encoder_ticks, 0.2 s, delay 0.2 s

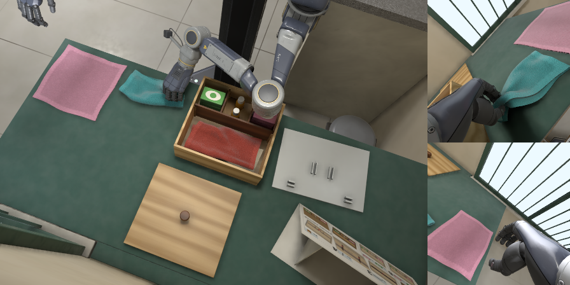R joints 98 76 -41 90 83 -101 -15, 332 -547 242, 0 0 -100, 100 -3 0, 41, tips 14 19 125, 21 75 126, 4 75 125, -13 75 122, -28 78 109. L joints -7 80 -95 105 42 -92 96, 343 -126 45, 0 0 -100, -95 31 0, 5, tips 17 -42 122, 21 -62 125, 5 -62 125, -12 -56 121, -28 -58 109. Torso joints 502. Base. Camera 896 139 1130, -36 -6 -93, -32 94 7
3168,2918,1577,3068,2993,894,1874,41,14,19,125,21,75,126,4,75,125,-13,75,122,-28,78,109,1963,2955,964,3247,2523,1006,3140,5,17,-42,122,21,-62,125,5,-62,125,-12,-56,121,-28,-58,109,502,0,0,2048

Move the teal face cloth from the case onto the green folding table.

3168,2918,1577,3068,2993,894,1874,41,15,19,125,21,75,126,4,75,125,-13,75,121,-28,77,109,1973,2950,955,3252,2516,1015,3137,0,17,-53,117,20,-51,122,5,-57,123,-12,-57,121,-28,-59,109,502,0,0,2048
